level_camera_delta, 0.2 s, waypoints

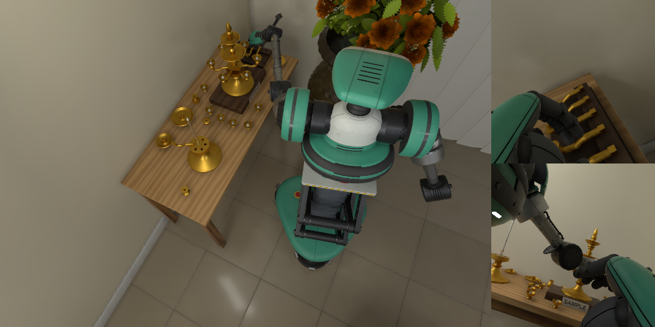R 394 1142 772, -81 59 -4, -56 -74 36, 96, tips 15 -12 123, 21 106 124, 4 106 125, -13 107 122, -28 104 102. L -37 1196 1331, 2 95 30, 90 12 -43, 23, tips 15 -28 124, 24 -66 125, 6 -66 125, -10 -40 65, -21 -39 59. Base. Camera 2022, -8 89 44, 100 9 0

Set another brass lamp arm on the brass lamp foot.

R500500500 L496516502499497499501t500500500i500500500m500500500r500500500l500500500
